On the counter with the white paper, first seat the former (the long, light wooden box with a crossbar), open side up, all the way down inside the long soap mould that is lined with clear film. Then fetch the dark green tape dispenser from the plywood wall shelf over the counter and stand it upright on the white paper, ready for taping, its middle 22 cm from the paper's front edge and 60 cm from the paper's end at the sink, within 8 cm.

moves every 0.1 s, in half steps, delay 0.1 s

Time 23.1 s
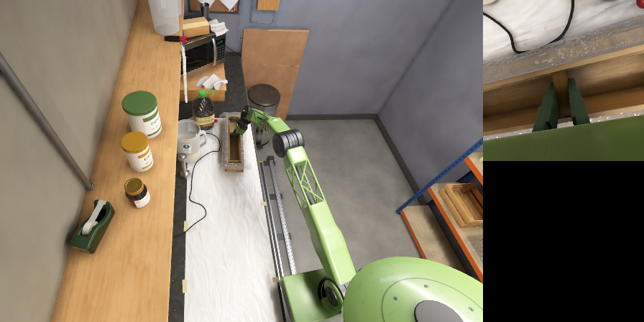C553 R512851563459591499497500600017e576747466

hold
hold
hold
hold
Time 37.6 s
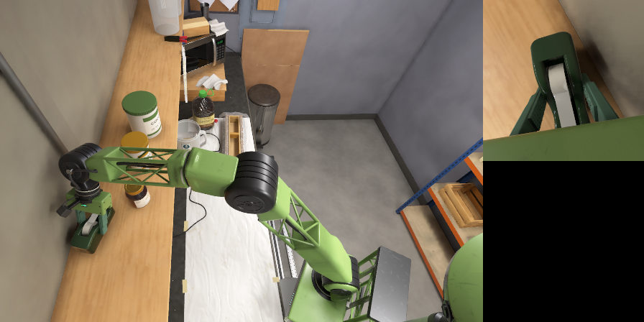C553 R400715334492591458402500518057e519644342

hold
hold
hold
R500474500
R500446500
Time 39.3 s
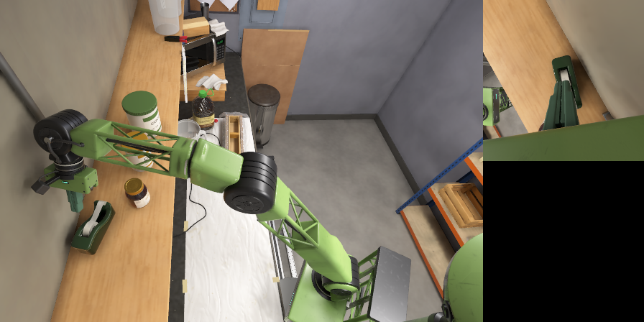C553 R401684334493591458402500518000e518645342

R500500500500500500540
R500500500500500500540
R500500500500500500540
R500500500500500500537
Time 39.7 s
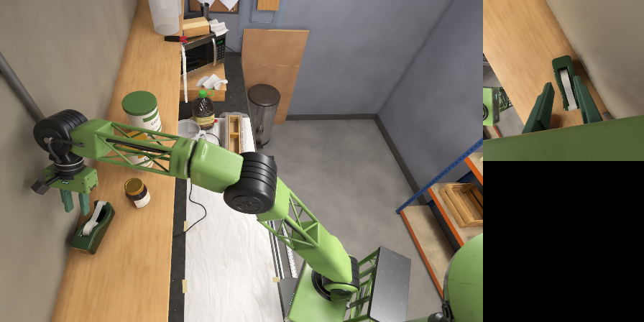C553 R401684334493591458402500518043e518645342

hold
hold
hold
hold
R503520507
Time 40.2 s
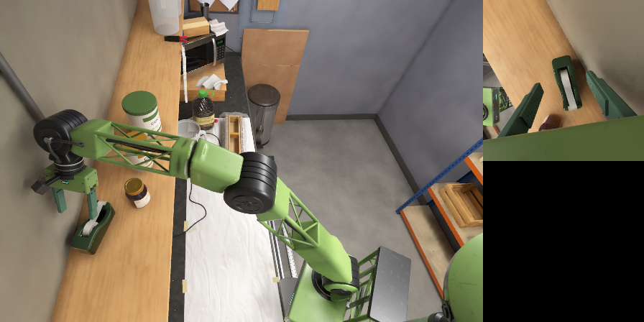C553 R401684334493591458402500518080e518645342

R504542511
R505564517500498500500
R505578517
R505580509500498500500
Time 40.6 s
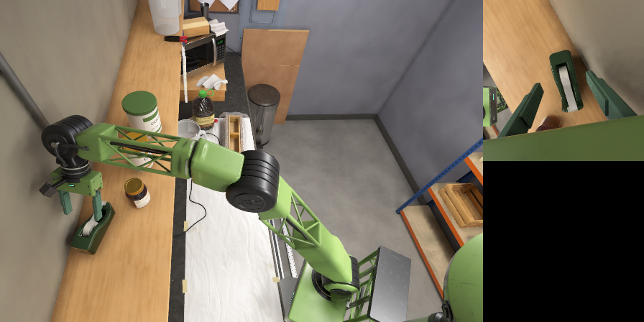C553 R401692336493591458402500517080e519644343

R502572498
R498560488
R497550481
R497540481
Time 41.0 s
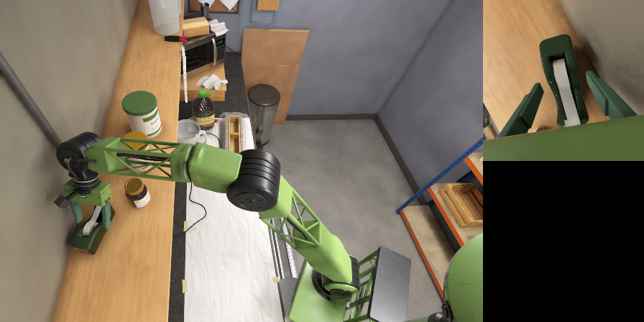C553 R402708336493590458401500516080e520644343

R498528486
R499516494
hold
hold
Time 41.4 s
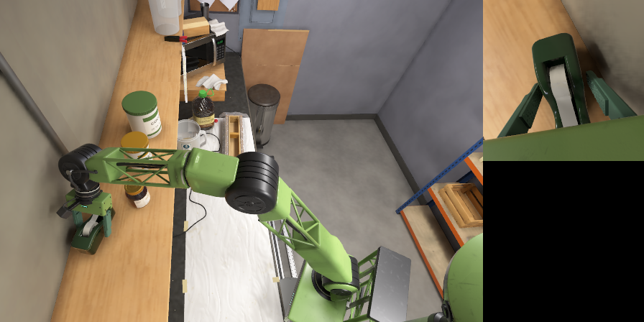C553 R401715333493591458401500517080e519644341

R500500500500500500460
R500500500500500500460
R500500500500500500460
R500500500500500500460
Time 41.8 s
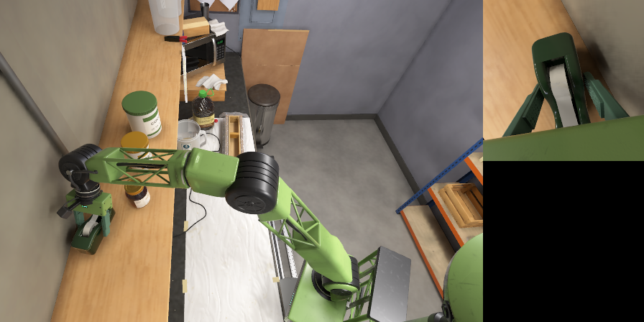C553 R401715333493591458401500517064e519644341

R500500500500500500490
R500500500500500500490
R500500500500500500490
hold
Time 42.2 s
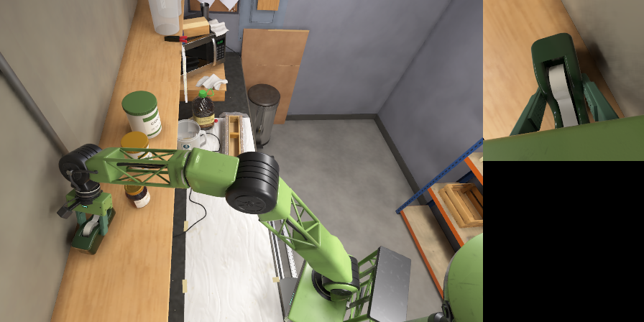C553 R401715333493591458401500516057e519644341

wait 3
R500474500
R500446500
R500420500
R502408500
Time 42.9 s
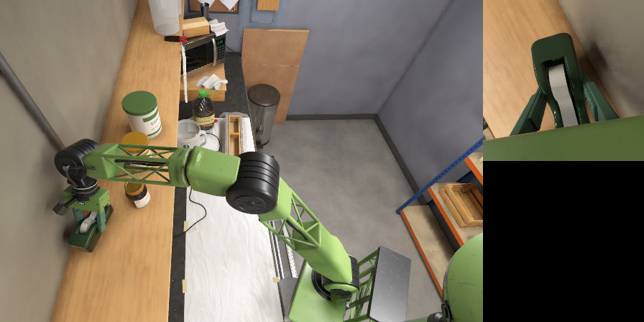C553 R401707333493591458401500517057e519644341

R500406500
R500412500
R500430500
R500448500
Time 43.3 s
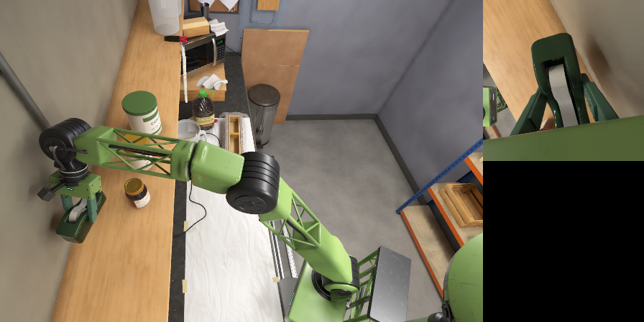C553 R401688333493591459401500517057e519644341

R500470500
hold
hold
hold
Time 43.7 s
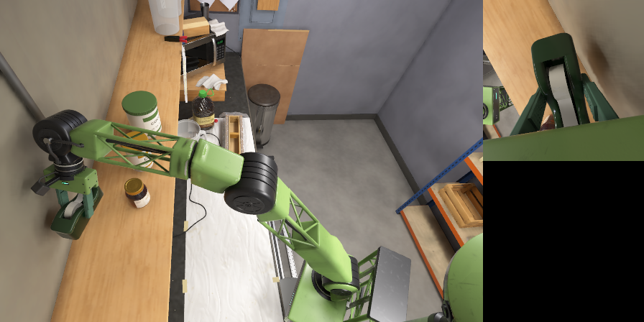C553 R401683333493591458401500517057e518644341

hold
R529496499
R557498497
R590492495
R604494495
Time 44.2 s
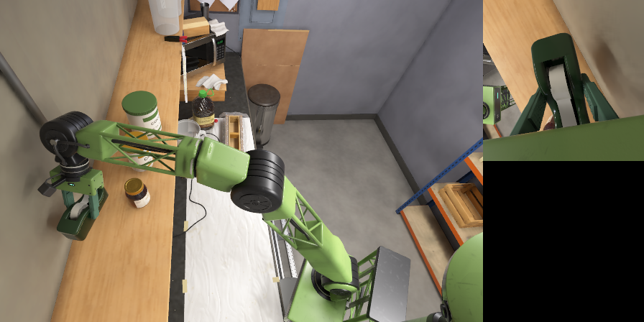C553 R407684332493591458401500517057e525640341

R612496494
R614494495
R612494494
R610494494
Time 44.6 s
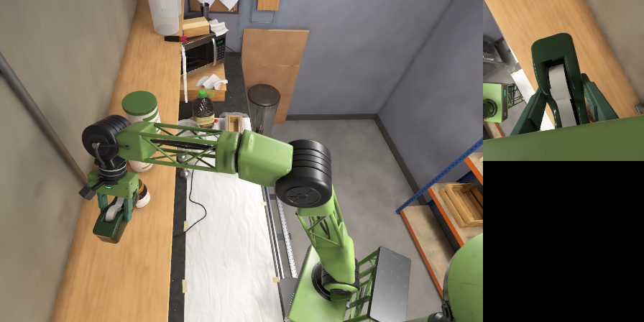C553 R431684331493590458401500517057e549625338

R612494494
R614494495
R612494494
R612496494
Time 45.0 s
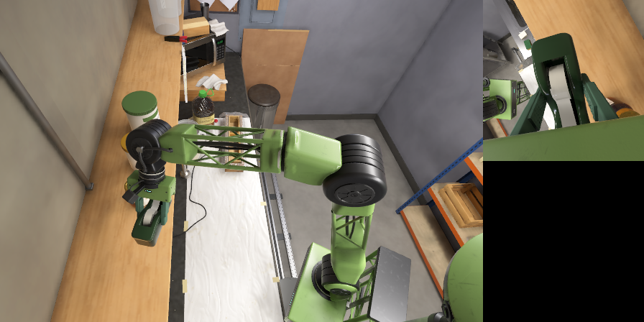C553 R455683330493591458401500517057e573616334

R612496494
R610494494
R606494495
R598496496
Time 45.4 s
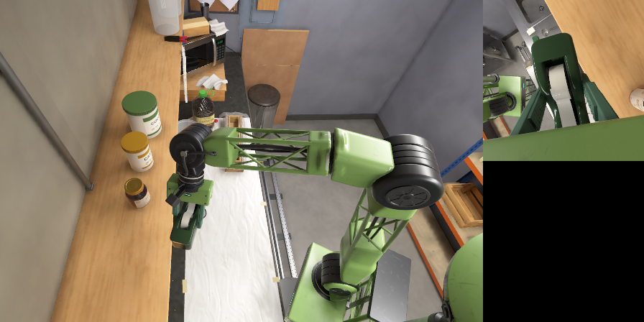C553 R480683328493591458401500517057e596610331

R578496497
R553496499
R524496500
hold
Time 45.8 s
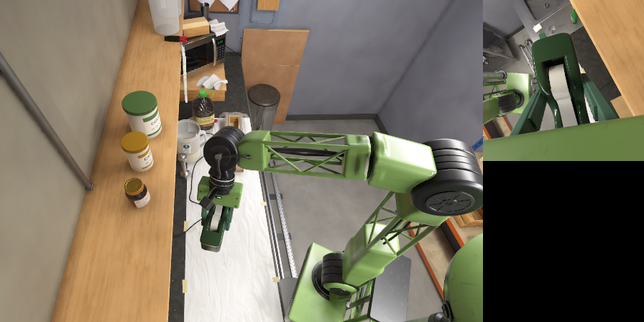C553 R497683327493591458401500517057e613608327

hold
hold
hold
hold
B500501499
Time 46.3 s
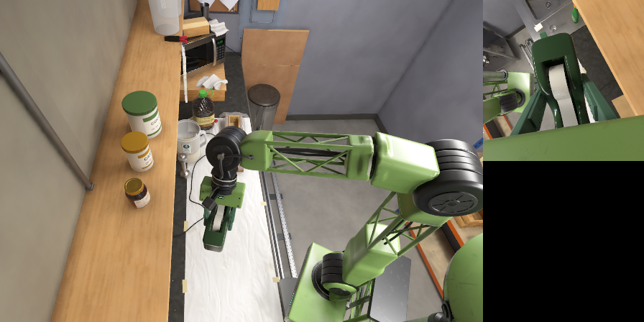C553 R498683328493591458401500517057e613608327

B499502497
B498502496
B498503495
B498504495
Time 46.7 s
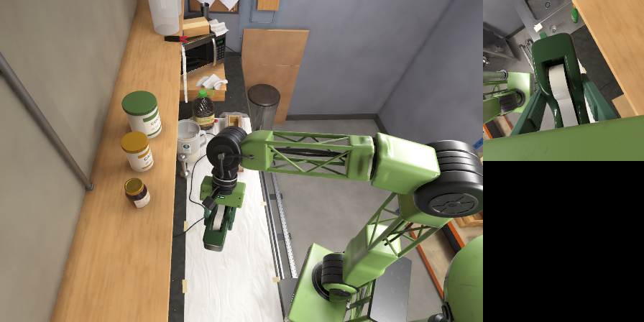C553 R498683328493591458402500517057e614608327

B497504494
B497505493
B497505491
B496505491
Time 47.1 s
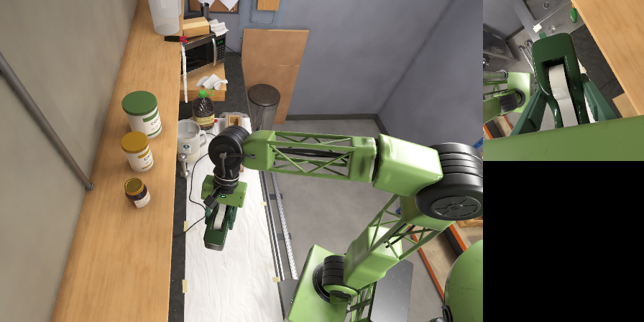C553 R499683328492591459402500519057e614608325

B496506490
B496507490
B495508489
B494508488
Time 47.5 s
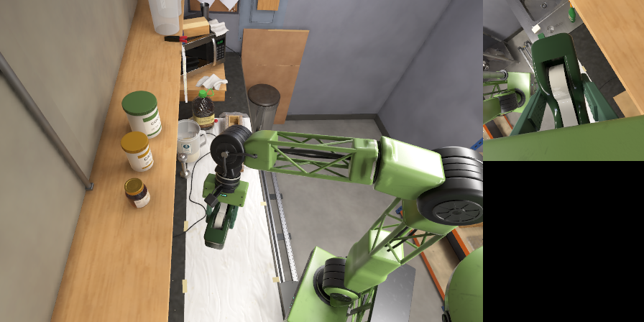C553 R499683329491591459403500522057e614608322

B494508488
B495508488
B495508487
B494508486
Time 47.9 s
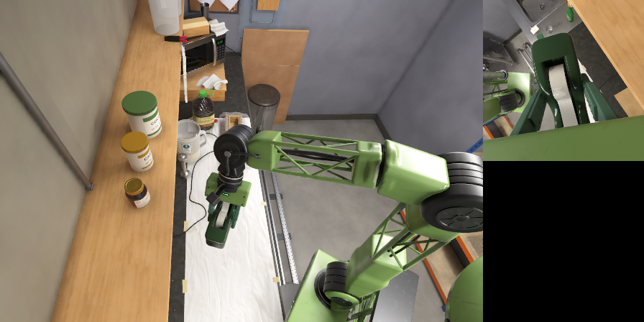C553 R500683330489591459403500526057e615608319

B493508486
B493508487
B494508487
B494508486
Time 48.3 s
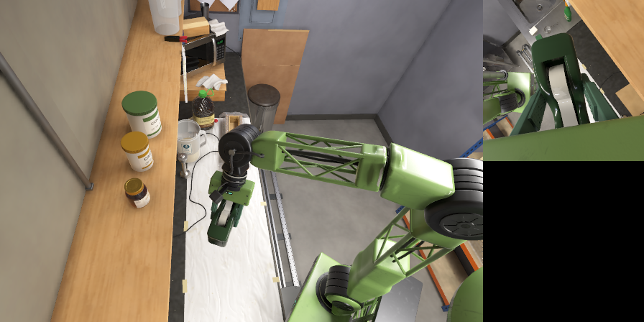C553 R502683331487591460405500530057e616608315

B493508486
B493508487
B493508487
B493508487
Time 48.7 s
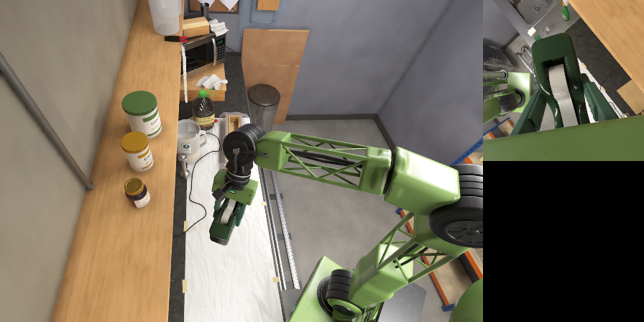C553 R504683332486591460406500534057e617608312

B493507488
B494507488
B494507489
B494506489
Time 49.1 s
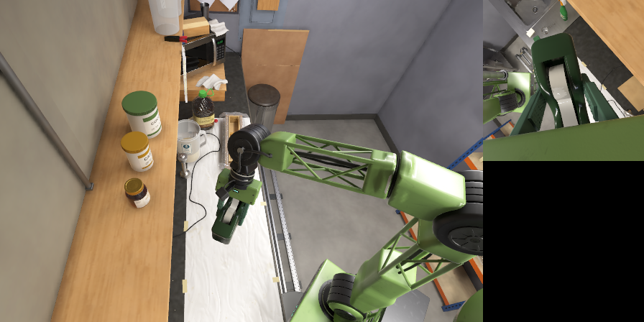C553 R506683333484591461407500537057e618608308

B495506490
B495505491
B495504492
B496504492
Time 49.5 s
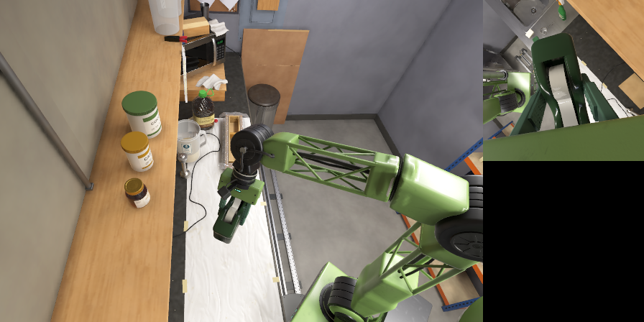C553 R507683334483591461408500540057e619608305

B496504493
B496503494
B497503496
B498502496
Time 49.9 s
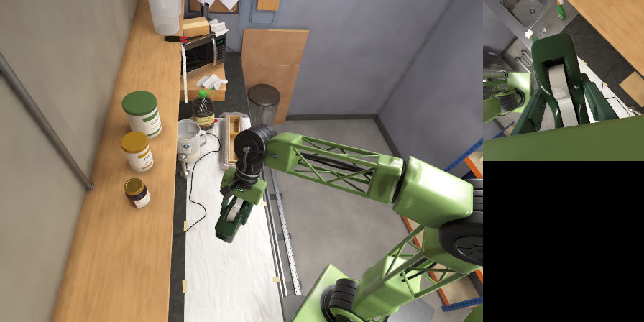C553 R509683334482591462409500542057e620608303

hold
B499501498
hold
hold
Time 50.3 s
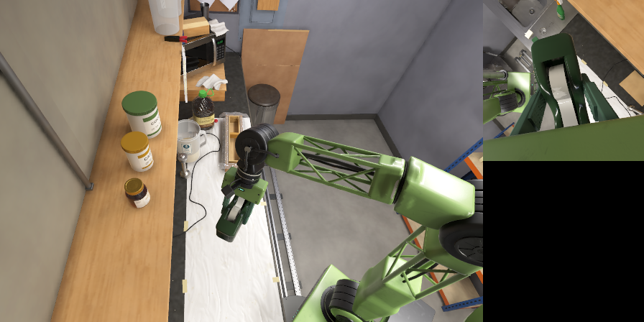C553 R509683334482591462410500543057e620608303

B499501499
B498502497
B498502495
B497503494
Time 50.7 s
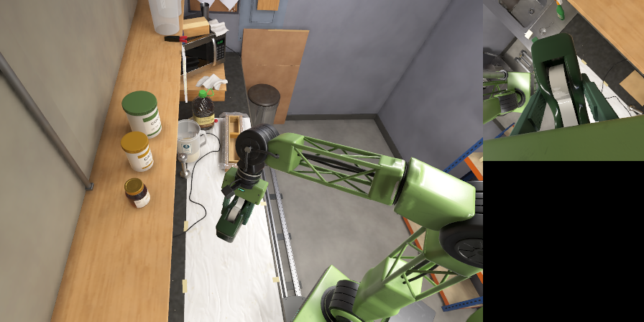C553 R509683334482591462410500543057e620608302

B496504493
B495504492
B495504492
B494505491
